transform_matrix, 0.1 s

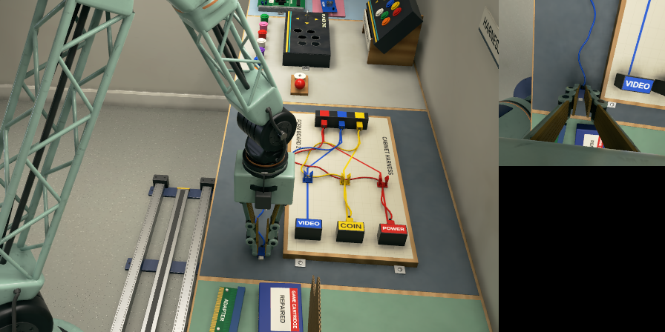R 366 -417 27, 0 0 -100, 2 -100 0, 14. Base. Camera -483 -445 978, 76 5 -65, 8 -100 1
matrix: 1.000 0.016 -0.001 0.366 0.016 -1.000 0.000 -0.417 -0.001 0.000 -1.000 0.027; gripper: 0.014
base: 0.000 0.000 0.000

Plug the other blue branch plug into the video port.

matrix: 1.000 0.016 0.000 0.368 0.016 -1.000 0.000 -0.416 0.000 0.000 -1.000 0.041; gripper: 0.000
